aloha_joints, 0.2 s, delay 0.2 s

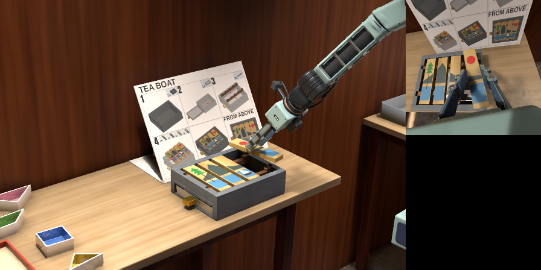R joints 12 23 29 121 88 -15 92, 596 113 136, 62 6 -78, 11 -99 1, 39. Torso joints 407. Base. Camera -618 1421 943, 68 -61 -40, -67 -75 1
[0.206, 0.403, 0.513, 2.108, 1.530, -0.256, 1.611, 0.28, 0.407, 0.000, 0.000, 0.000]

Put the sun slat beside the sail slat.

[0.088, 0.467, 0.521, 2.060, 1.550, -0.451, 1.792, 0.00, 0.407, 0.000, 0.000, 0.000]
